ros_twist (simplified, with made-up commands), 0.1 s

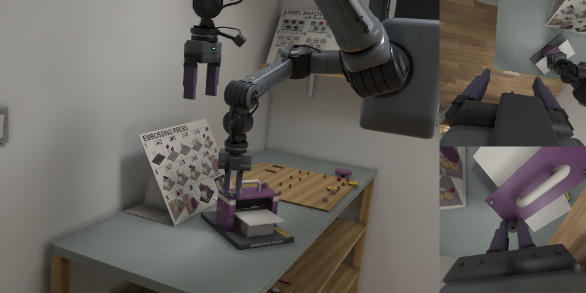R 429 94 990, 0 0 -100, -90 -44 0, 22. L 432 315 1300, 0 0 -100, 0 -100 0, 94. Base. Camera -181 1391 1459, 44 -87 -23, -88 -47 8

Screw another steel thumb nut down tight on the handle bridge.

right_twist: {linear: {x: 0.000, y: 0.000, z: 0.000}, angular: {x: 0.00, y: 0.00, z: -2.22}}
right_gripper: {position: 0.000}
left_twist: {linear: {x: 0.000, y: 0.000, z: 0.000}, angular: {x: 0.00, y: 0.00, z: 0.00}}
left_gripper: {position: 0.094}
cmd_vel: {linear: {x: 0.000, y: 0.000}, angular: {z: 0.00}}
